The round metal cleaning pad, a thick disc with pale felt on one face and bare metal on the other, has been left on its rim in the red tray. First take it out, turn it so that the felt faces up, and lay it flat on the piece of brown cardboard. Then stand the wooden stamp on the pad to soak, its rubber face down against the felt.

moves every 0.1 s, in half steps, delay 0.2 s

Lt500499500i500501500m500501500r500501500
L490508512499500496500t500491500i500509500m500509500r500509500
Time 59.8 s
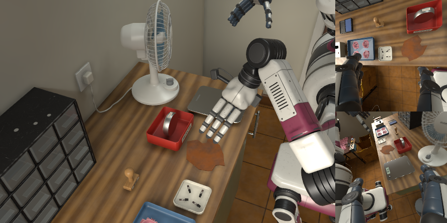C543 R570653533460562433423516561126t500425645i523574647m500574647r477574647e659639612 L528664411459591493550529581126t500576645i523426647m500426647r477426647e581653353

L472518532500500490500t500488500i500512500m500512500r500512500e481474519
L453528553502500486500t500489500i500511500m500511500r500511500e461464536
L440538570501502482500t500496500i500499500m500499500r500499500e447460550
L433544579503502477500t500497501i500501500m500501500r500501500
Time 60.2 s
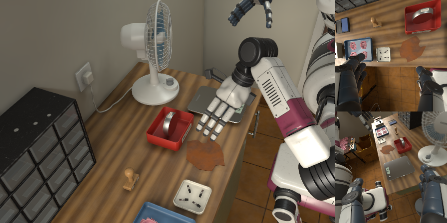C543 R571653533460562433423516561126t500425645i523574647m500574647r477574647e659639612 L525666415463593493551527581113t500567645i523436647m500436647r477436647e579650355

L431546581503502477500t500502500i500503500m500503500r500503500
L431544581503502479500t500498500i500504500m500504500r500504500e435464580
L431544581503502479500t500497499i500503500m500503500r500503500e430478587
L429546581503502477500t500495500
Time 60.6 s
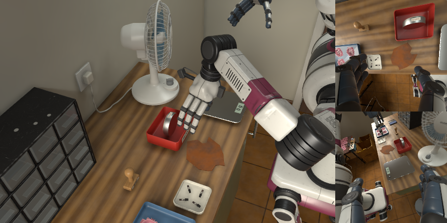C543 R570653533460562433423516561126t500425645i523574647m500574647r477574647e659639612 L512675431479597493556518581108t500565646i523439647m500439647r477439647e568639368

L429544581503502479500t500489501i500505501m500505501r500505501e430500599
L433542579503502479500t500499500i500501500m500501500r500501500e430520599
L437544576503502479500t500495500i500504500m500504500r500504500e437522605
L443538565504500483500t500504499i500498499m500498499r500498499e452522596
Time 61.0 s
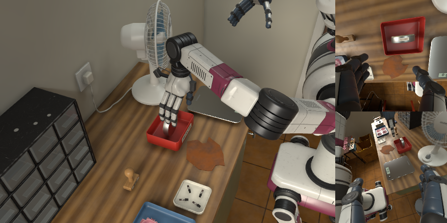C543 R570653533460562433423516561126t500425645i523574647m500574647r477574647e659639612 L498685448496600494559507581099t500558646i523442647m500442647r477442647e553636389

L457526549502500490500e464526572
L478514528501500494500e478524542
Le490516514
hold
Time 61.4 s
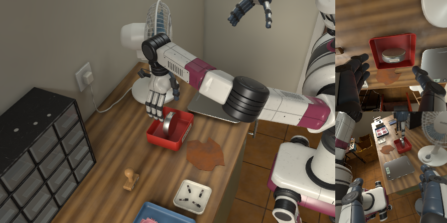C543 R571653533460562433423516561126t500425645i523574647m500574647r477574647e659639612 L488692460508600495559499580101t500560645i523441647m500441647r477441647e542641408

L500500500
L498502500
hold
hold
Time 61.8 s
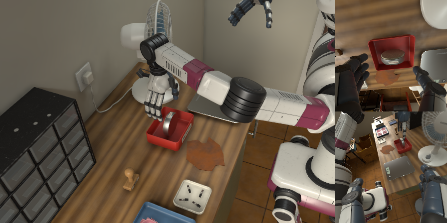C543 R571653533460562433423516561126t500425645i523574647m500574647r477574647e659639612 L487692461508600495559499580103t500561645i523441646m500441646r477441646e541643410

hold
L500498498
L500498498
hold
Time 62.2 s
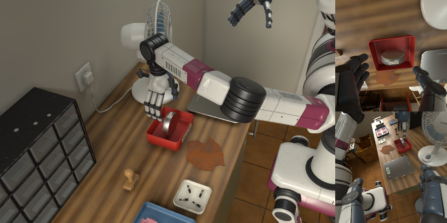C543 R571653533460562433422516561126t500425645i523574647m500574647r477574647e659639612 L487692461508600495559499580103t500561645i523441646m500441646r477441646e541643410

hold
hold
L500504502
L499524506499502496500
L500546512497504492500
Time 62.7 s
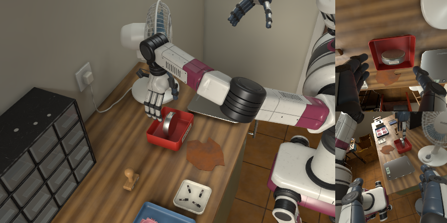C543 R570653533460562433422516561126t500425645i523574647m500574647r477574647e659639612 L487692461508600495559499580103t500561645i523441646m500441646r477441646e541643410

L498564514494504489500
L498566512494502489500
L499558508497502490500
L501548504497500492500
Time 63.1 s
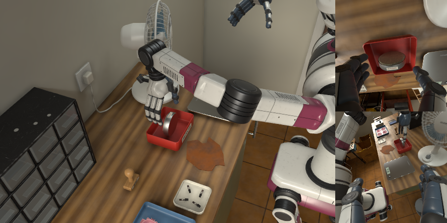C543 R570653533460562433423516561126t500425645i523574647m500574647r477574647e659639612 L487700463513599493561498579103t500561645i523441646m500441646r477441646e539647414

L500540502497500494500e494514513
L498534502497500496500
L498520500500500498500
hold
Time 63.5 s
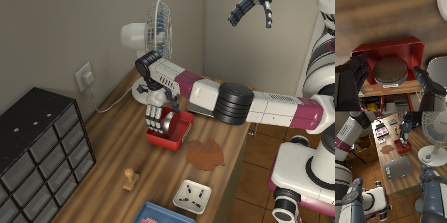C543 R570653533460562433423516561126t500425645i523574647m500574647r477574647e659639612 L487711464519598490561496579103t500561645i523441646m500441646r477441646e536652417

hold
hold
hold
hold
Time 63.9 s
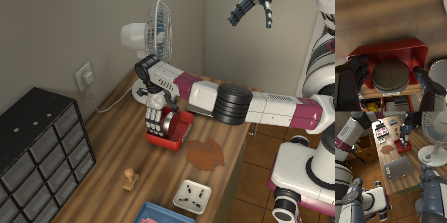C543 R571653533460562433422516561126t500425645i523574647m500574647r477574647e659639612 L487713464520598490561496579103t500561645i523441646m500441646r477441646e536653418

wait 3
L500502500t500487502r500510501
Lt500485502
Lt500485502r500510501
Lt500485501r500509501
Lt500485500r500509500
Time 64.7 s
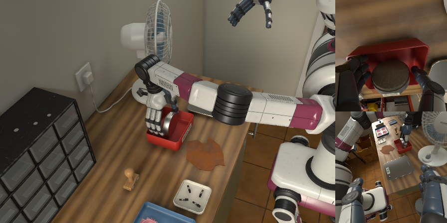C543 R570653533460562433422516561126t500425645i523574647m500574647r477574647e659639612 L487714464520598490561496579095t500553646i523441646m500441646r477447647e536653418

Lt500485500r500510500
Lt500485500
Lt500485500r500512501
Lt500485500
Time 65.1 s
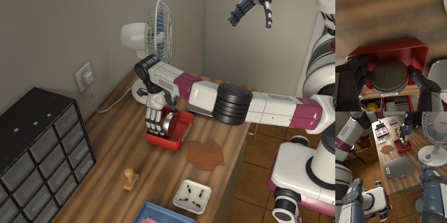C543 R570653533460562433422516561126t500425645i523574647m500574647r477574647e659639612 L487714464520598490561496579088t500546648i523441646m500441646r477446647e536653418

Lt500485499
L500500500
hold
hold
